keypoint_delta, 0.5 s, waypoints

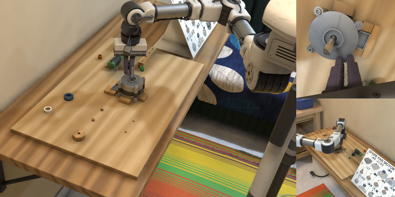R 3 800 1216, 0 100 0, -99 0 -14, 8. Base. Camera 898, 6 60 80, 100 -9 0

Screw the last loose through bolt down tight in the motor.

R500501500515500500485500500 B499500500
